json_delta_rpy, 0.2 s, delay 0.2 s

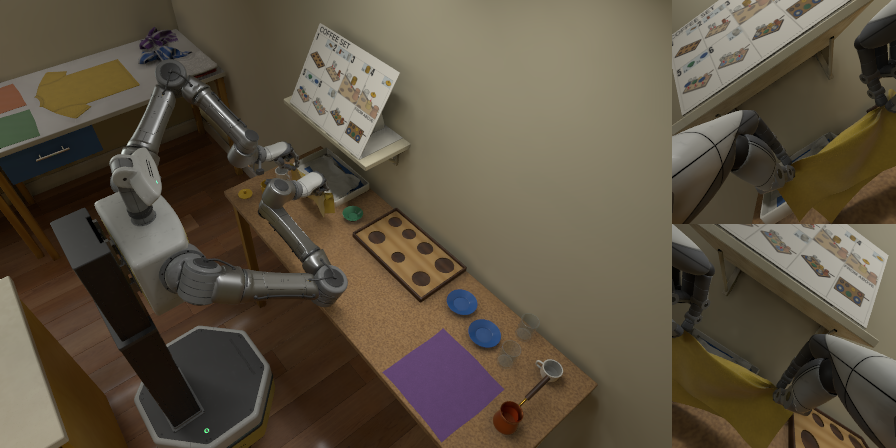R 638 -25 168, 47 7 -88, 88 0 47, 0, tips 17 42 134, 18 58 135, 7 48 67, -11 46 61. L 643 150 166, 47 -9 -88, -88 3 -47, 0, tips 17 -41 133, 19 -57 134, 7 -48 68, -12 -47 60. Base. Camera -69 -1062 1360, 40 54 -74, 79 -61 -1

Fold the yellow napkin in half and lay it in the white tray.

{"base": {"forward": 0.0, "left": -0.3, "turn_left": 0.0}}
